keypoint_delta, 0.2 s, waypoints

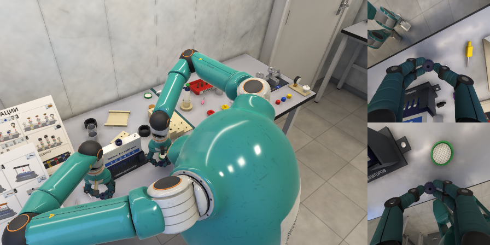R -59 882 713, 0 100 0, 96 0 29, 15, tips 0 -16 145, 12 16 147, -12 15 146. L -263 880 556, 0 100 -1, -99 0 -13, 13, tips 0 16 145, 12 -14 147, -12 -14 147. Base. Camera 924, 3 67 74, 100 -4 0

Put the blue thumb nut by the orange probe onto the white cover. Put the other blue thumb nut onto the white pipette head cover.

R492467501513500503485500496t500516493i500486495m500489496 L498465509512500500487500499t500485494i500513495m500512496 B500500500
